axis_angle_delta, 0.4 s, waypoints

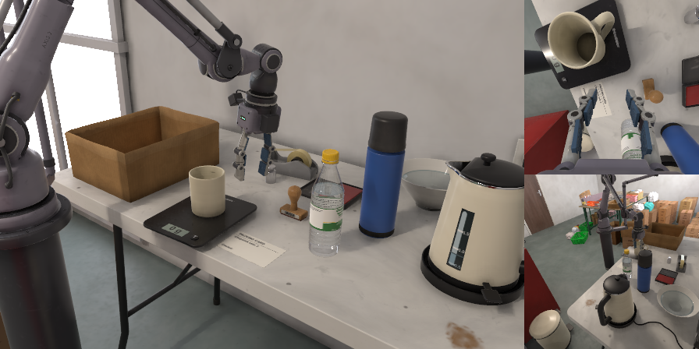R 409 197 135, -11 5 -99, 87 49 -7, 50. Camera 314 -720 535, 11 91 -41, 99 -12 1

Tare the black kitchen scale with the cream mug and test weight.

position: 6.8 10.2 2.0; rotation: 0.10 -0.18 -0.98 28.4; gripper: 5.0
